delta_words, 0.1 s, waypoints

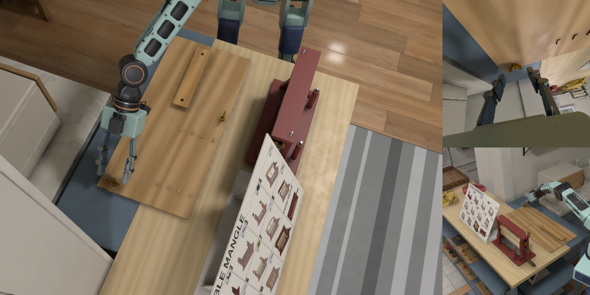R -229 1049 400, -22 72 -65, 94 -2 -34, 58. Base. Camera 1108, 5 91 41, 100 -5 0

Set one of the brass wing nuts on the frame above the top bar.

R left 6 down 16 near 16 cw 1 B499499500
